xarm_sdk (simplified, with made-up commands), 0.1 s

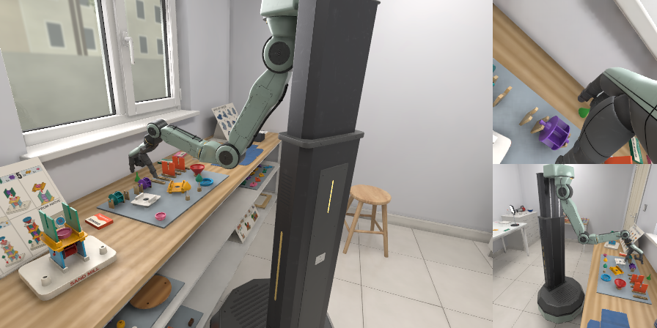R 611 349 100, 9 -14 -99, 84 54 0, 80, tips 19 -11 148, 20 124 149, 8 52 90, -13 48 80. Base. Camera -619 633 595, 76 -55 -35, -57 -82 4
arm.set_servo_cartesian([611.1, 349.1, 99.8, -179.9, 9.3, 122.8])
arm.set_gripper_position(592)
arm.move_thumb(19.5, -11.2, 147.6)
arm.move_index(19.8, 124.2, 148.7)
arm.move_middle(8.2, 52.1, 89.6)
arm.move_ring(-13.3, 48.1, 79.8)
base.move(0.0, 0.0, 0.0)

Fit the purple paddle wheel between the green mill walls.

arm.set_servo_cartesian([611.1, 348.1, 97.7, -179.9, 9.3, 122.8])
arm.set_gripper_position(476)
arm.move_thumb(19.5, 0.8, 148.6)
arm.move_index(19.8, 116.2, 149.7)
arm.move_middle(8.2, 52.1, 89.4)
arm.move_ring(-13.3, 48.2, 79.4)
base.move(0.2, 0.0, 0.0)
